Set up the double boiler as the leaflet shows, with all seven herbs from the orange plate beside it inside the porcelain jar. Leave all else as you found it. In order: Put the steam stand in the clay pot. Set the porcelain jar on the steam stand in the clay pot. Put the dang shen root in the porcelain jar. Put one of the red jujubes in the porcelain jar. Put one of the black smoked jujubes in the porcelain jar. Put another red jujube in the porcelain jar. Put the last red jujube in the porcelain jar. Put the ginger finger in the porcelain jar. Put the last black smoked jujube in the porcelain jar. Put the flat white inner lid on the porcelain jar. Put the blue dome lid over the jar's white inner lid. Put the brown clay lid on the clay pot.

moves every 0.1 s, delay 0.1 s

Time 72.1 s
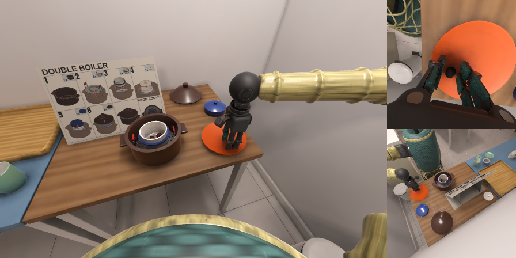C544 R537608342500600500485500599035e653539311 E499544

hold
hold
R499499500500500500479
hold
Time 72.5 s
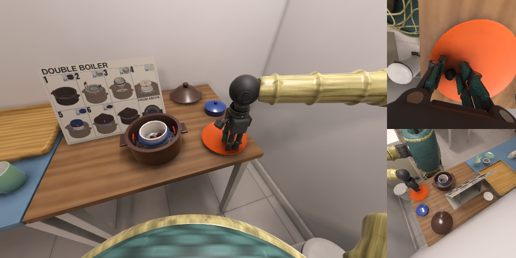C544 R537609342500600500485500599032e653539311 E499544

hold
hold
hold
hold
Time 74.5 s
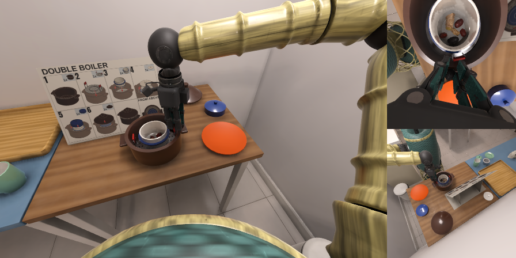C544 R479582342501600499526500597020e598507335 E499544

R456501499501508501500e456492509
R464501500500506501500e464494506
R478500500500503501500e478497504
R490500500
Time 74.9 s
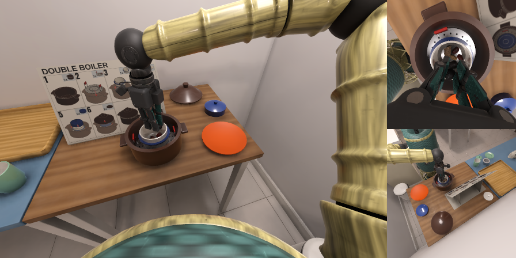C544 R463583342500600500534500594020e582504338 E499544

hold
R500500500500500500500
hold
hold
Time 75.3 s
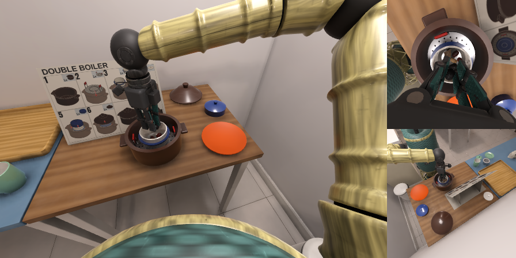C544 R462583342500600500534500594020e582504338 E499544

hold
R501504500
R500509499
R500511499
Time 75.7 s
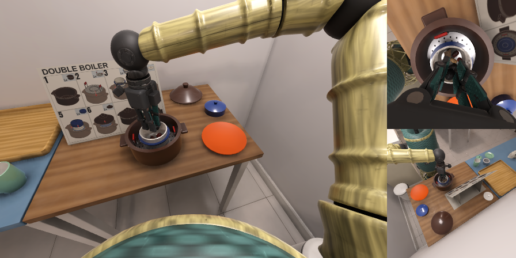C544 R462585342500600500534500594020e582504339 E499544

R500512499
R500516499e499508505
R500520500e498510507
R500520500e498509506
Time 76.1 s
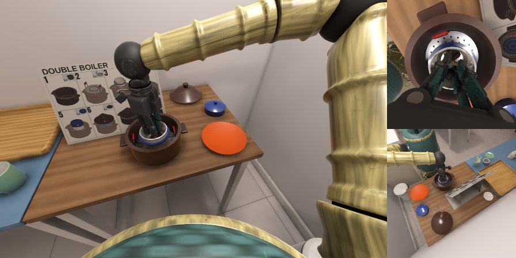C544 R463593342500600500534500594020e581507340 E499544

R500516500500500500510
R500509500500500500509
hold
hold
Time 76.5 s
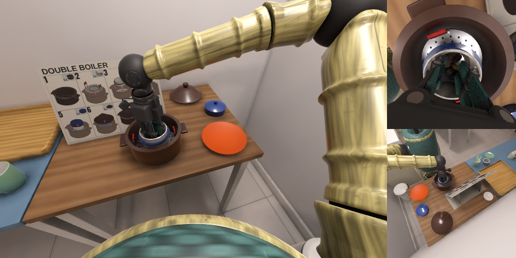C544 R463596342500600500534500594029e580509342 E499544

hold
hold
R500488500
R500475500e504490493
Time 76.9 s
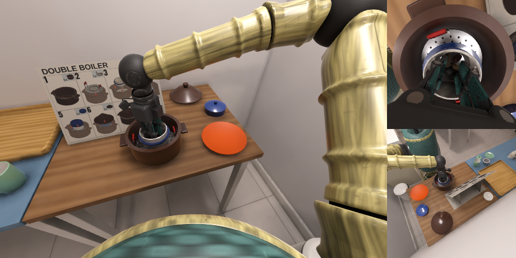C544 R463594342500600500534500594029e580508341 E499544

R500463501e505488491
R500456504500500500540e505486490
R499452512500500500540e503486490
R497450520500500500535e500488491
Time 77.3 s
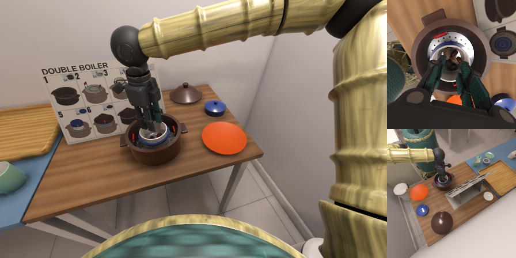C544 R462573345500600500534500594068e583502337 E499544

R496453527e497491494
R496455530e493492496
R495457534e489492497
R493459536e485494498
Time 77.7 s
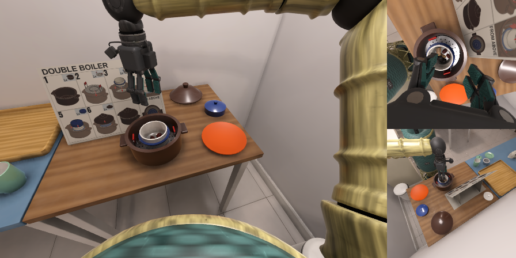C544 R461554359500600499534501594070e580498335 E499544

R491462539e481496501
R490465542e477497503
R488470544e473499504
R487475547e469502505
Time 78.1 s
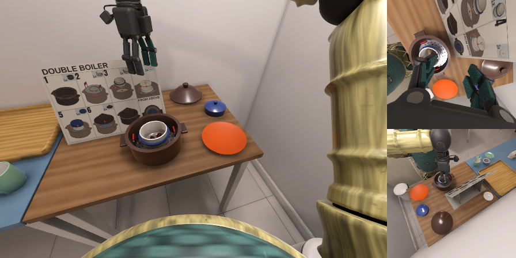C544 R457541374500600499534501594070e571497336 E499544

R485481550e464505507
R483486551e460508509
R481494552e457511510
R480502551e455515510
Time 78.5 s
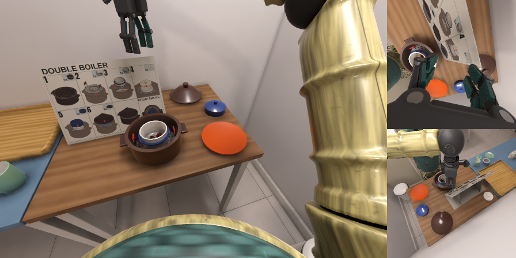C544 R449534398500600499534501594070e555501339 E499544

R482509546e458517509
R485512537e465516507
R490510522e478510504
R495506509e491504502
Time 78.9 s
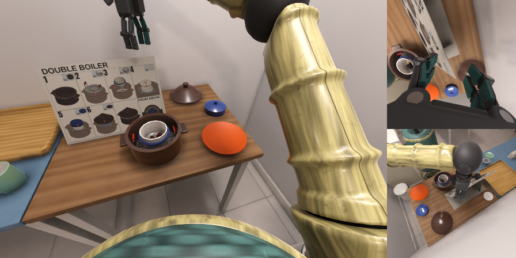C544 R444537411500600499534501594070e540507342 E499544

Re498500501
R500501501
hold
hold
